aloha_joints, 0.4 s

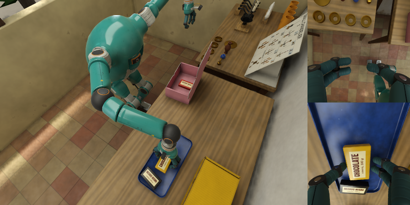R joints 126 73 -104 60 100 -82 11, 640 -466 23, 2 -21 -98, 100 2 2, 60, tips 0 -37 146, 12 41 147, -12 37 147. L joints 150 117 -86 130 -67 102 -43, 366 358 173, 17 0 -99, 1 -100 0, 32, tips 0 25 130, 12 -24 130, -12 -24 130. Torso joints 322. Base. Camera 715 -604 785, -32 43 -84, 85 52 -6
[2.626, 2.047, -1.500, 2.268, -1.168, 1.775, -0.758, 0.25, 0.000, 0.025, 0.130, 0.012, -0.024, 0.130, -0.012, -0.024, 0.130, 2.198, 1.279, -1.809, 1.042, 1.741, -1.433, 0.186, 0.47, 0.000, -0.037, 0.146, 0.012, 0.041, 0.147, -0.012, 0.037, 0.147, 0.322, 0.000, 0.000, 0.000]

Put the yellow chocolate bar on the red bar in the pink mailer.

[2.626, 2.046, -1.500, 2.267, -1.168, 1.774, -0.757, 0.25, 0.000, 0.025, 0.130, 0.012, -0.024, 0.130, -0.012, -0.024, 0.130, 2.193, 1.272, -1.812, 1.032, 1.744, -1.441, 0.178, 0.32, 0.000, -0.033, 0.145, 0.012, 0.039, 0.146, -0.012, 0.033, 0.146, 0.322, 0.000, 0.000, 0.000]
